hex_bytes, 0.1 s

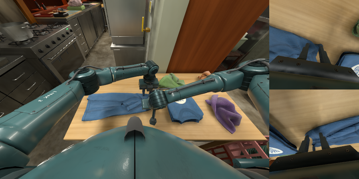R 92 473 283, 0 91 42, -100 4 -8, 34. L 82 476 379, 0 100 0, 100 0 9, 34. Base. Head 0 49. Camera 1305, 0 75 66, 100 0 0

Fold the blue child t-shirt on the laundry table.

7FD7FE805800800800B167FB80080C800800800B1C800800800800800
